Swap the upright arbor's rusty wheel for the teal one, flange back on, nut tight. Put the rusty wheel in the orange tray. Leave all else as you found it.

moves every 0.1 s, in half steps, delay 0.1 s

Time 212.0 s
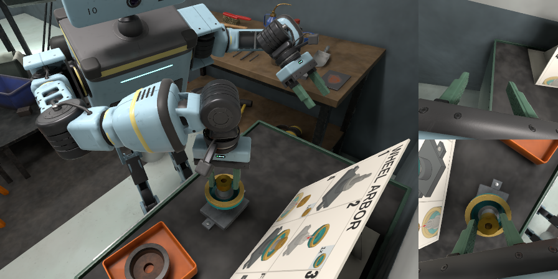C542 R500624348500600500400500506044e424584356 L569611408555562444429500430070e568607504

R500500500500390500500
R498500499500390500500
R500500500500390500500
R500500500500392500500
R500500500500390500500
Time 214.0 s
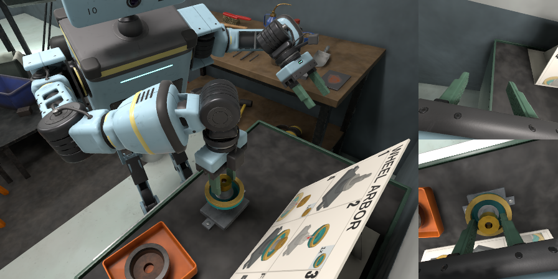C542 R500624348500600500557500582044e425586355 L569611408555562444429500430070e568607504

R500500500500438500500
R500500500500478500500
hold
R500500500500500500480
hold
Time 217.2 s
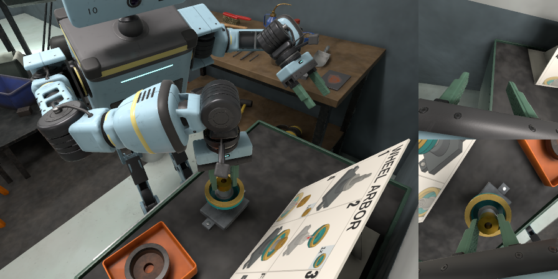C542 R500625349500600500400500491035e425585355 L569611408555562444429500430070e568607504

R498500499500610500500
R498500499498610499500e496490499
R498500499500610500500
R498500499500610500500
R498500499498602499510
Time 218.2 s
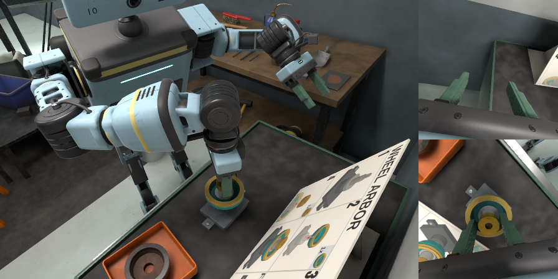C542 R500625348500600500477500597044e424583356 L569611408555562444429500430070e568607504

R500500500500412500500
R500500500500394500500
R500500500500390500500
R500500500500390500500
R500500500500390500500
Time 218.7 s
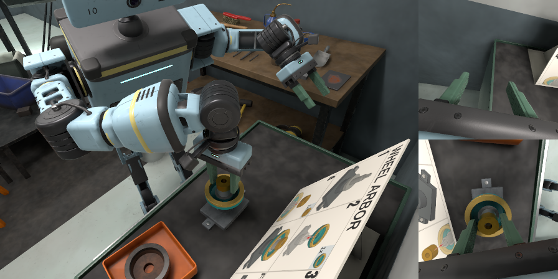C542 R500625348500600500412500547044e424584355 L569611408555562444429500430070e568607504

R500500500499390502500
R500500500499390502500
R500500500500390500500
R500500500500390500500
R500500500500390500500
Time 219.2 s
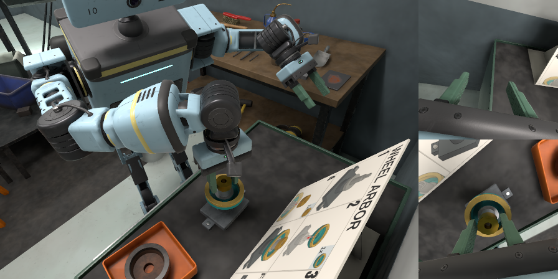C542 R500625348500600500415500447044e425584356 L569611408555562444429500430070e568607504

R500500500500390500500
R500500500500390500500
R500500500500390500500
R500500500500390500500
R500500500500390500500
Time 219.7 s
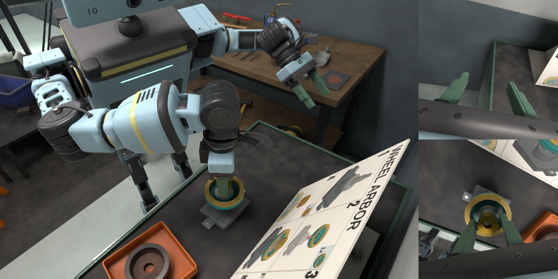C542 R500625348500600500503500400044e425585355 L569611408555562444429500430070e568607504

R500500500500390500500
R500500500500390500500
R500500500500390500500
R500500500500390500500
R500500500500390500500
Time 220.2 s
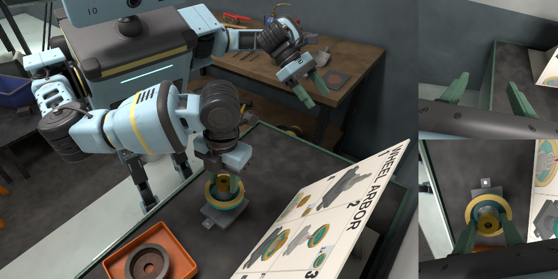C542 R500625348500600500588500452044e425586355 L569611408555562444429500430070e568607504

R500500500500390500500
R500500500499390502500
R500500500499390502500
R500500500500390500500
R500500500500390500500
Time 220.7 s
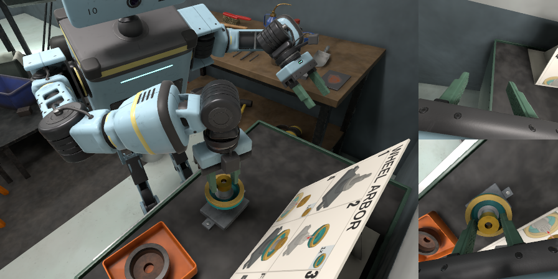C542 R500625348500600500586500552044e425586356 L569611408555562444429500430070e568607504

R500500500500390500500
R500500500500398500500
R500500500500438500500
R500500500500478500500
hold
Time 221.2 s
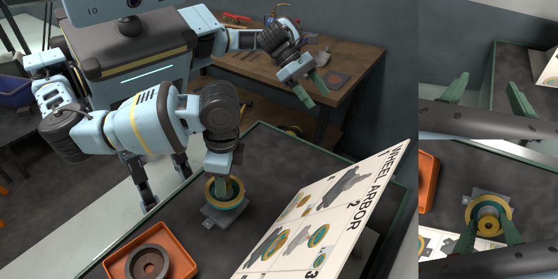C542 R500625348500600500523500597044e425586355 L569611408555562444429500430070e568607504

R500500500500500500480
hold
hold
hold
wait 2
R500500497500546500500
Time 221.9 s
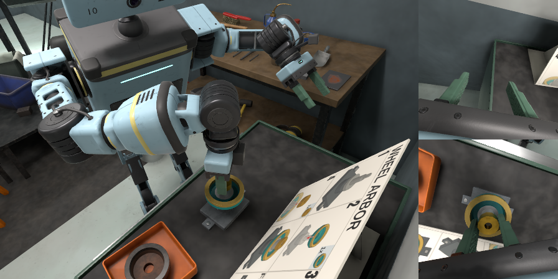C542 R500625349500600500522500598035e425586355 L569611408555562444429500430070e568607504

R500500497500594500500
R500500497500610500500
R500500497500610500500
R500500497500612500500
R500500497500612500500
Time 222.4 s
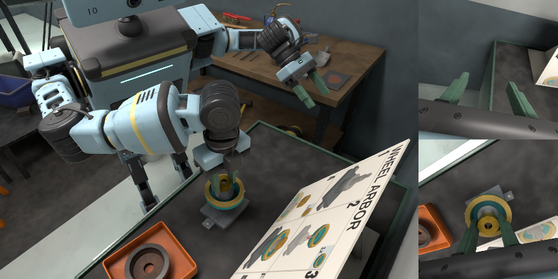C542 R500625349500600500588500547035e425586355 L569611409555562444429500430070e568607504

R500500497500612500500
R500500497500612500500
R498500499500610500500
R498500499501612498500
R498500499501612498500
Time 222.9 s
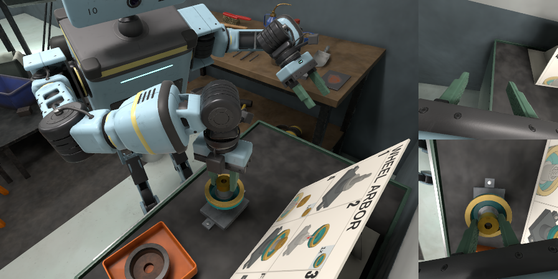C542 R500625349500600500585500448035e425586356 L569611408555562444429500430070e568607504

R498500499500610500500
R498500499500610500500
R498500499500612500500
R498500499500610500500
R498500499500610500500
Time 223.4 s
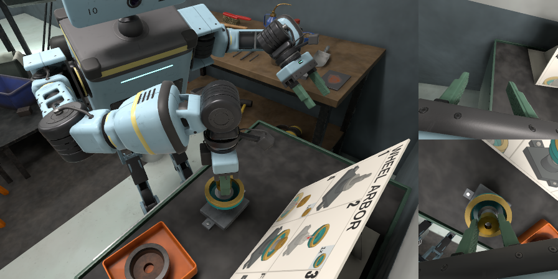C542 R500625348500600500498500400035e425586356 L569611408555562444429500430070e568607504

R498500499500610500500
R498500499498610499500
R498500499498610499500
R498500499501612498500
R498500499501610498500
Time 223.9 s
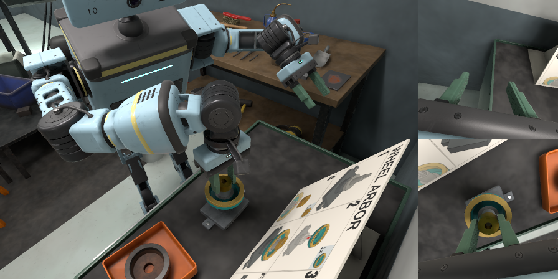C542 R500625348500600500413500451035e425585355 L569611408555562444429500430070e568607504

R498500499501610498500
R500500500501610498500e500490500
R500500500498610499500
R500500500498610499500
R500500500500610497500
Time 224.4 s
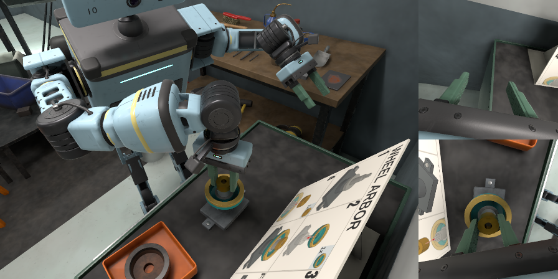C542 R500625348499600500414499551035e425584356 L569611408555562444429500430070e568607504

R500500500500610497500
R500500500498604499510
R500500500500564500508
R500500500501522498500
hold
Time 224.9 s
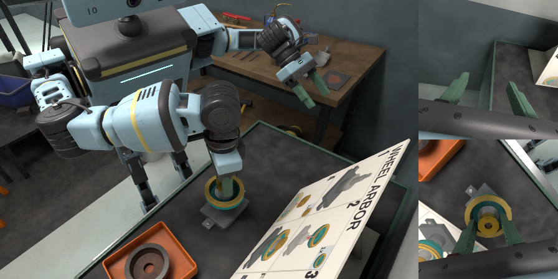C542 R500625348499600500477500597043e424583356 L569611408555562444429500430070e568607504

R500500500498492499500
R500500500498454499500
R500500500500412500500
R500500500499394502500
R502500501499392502500
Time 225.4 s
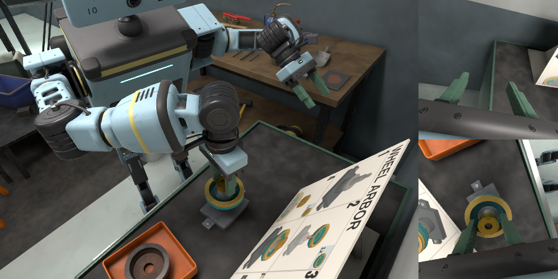C542 R500625348500600500438500578043e424584355 L569611408555562444429500430070e568607504

R502500501500392500500
R500500500500392500500
R498500499499390502500
R500500500499390502500
R500500500500392500500
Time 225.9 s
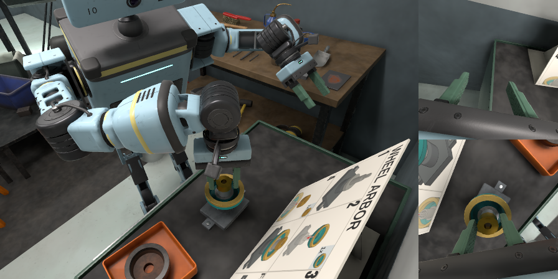C542 R500625348500600500401500487043e424584355 L569611408555562444429500430070e568607504

R500500500500392500500
R500500500500390500500
R500500500500390500500
R500500500500392500500
R500500500500392500500
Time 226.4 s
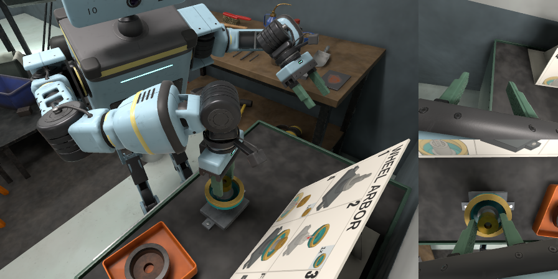C542 R500625348500600500460500408043e424585355 L569611408555562444429500430070e568607504

R500500500500392500500
R501500498500390500500
R501500498500390500500
R500500500500392500500
R500500500498392499500
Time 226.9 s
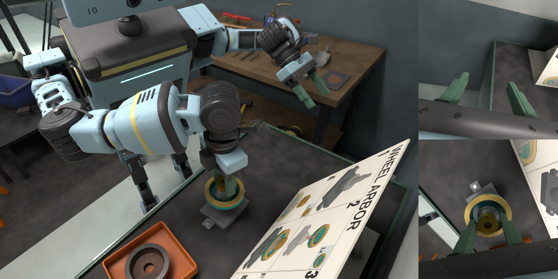C542 R500625348500600500558500419043e425585356 L569611408555562444429500430070e568607504

R500500500498390499500
R500500500499390502500
R500500500499400502500
R500500500500438500500
R500500500500478500500
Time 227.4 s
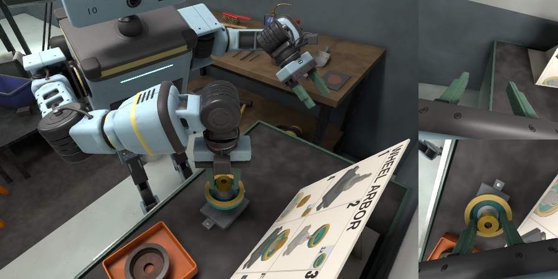C542 R500625348500600500600500501043e425586355 L569611408555562444429500430070e568607504

hold
R500500500500500500480
hold
hold
hold
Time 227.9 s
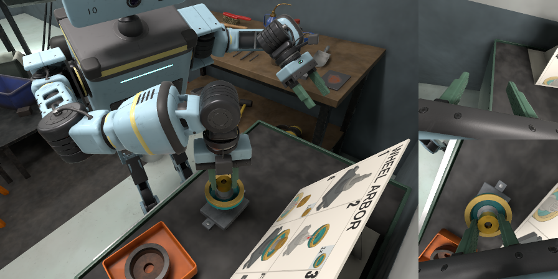C542 R500625348500600500600500505035e424586355 L569611408555562444429500430070e568607504

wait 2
R500500500500544500500
R500500500500586500500
R500500500500602500500
R500500500501602498500
R500500500501602498500
